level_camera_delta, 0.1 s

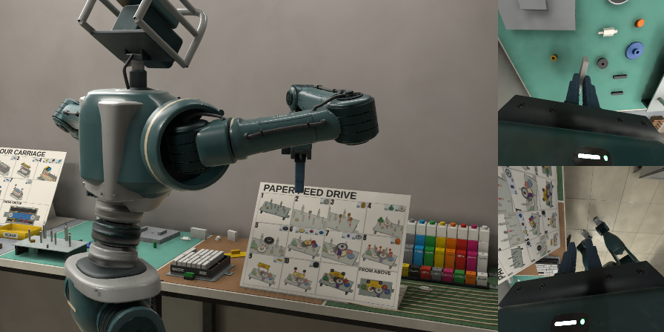R 123 293 1461, -1 100 -1, -6 -1 -100, 19. L -490 533 2110, -1 100 0, -62 -1 -78, 8. Base. Camera 1408, 0 17 99, 100 -1 0

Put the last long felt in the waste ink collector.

R500500500 L528474473500482500492 B500500500
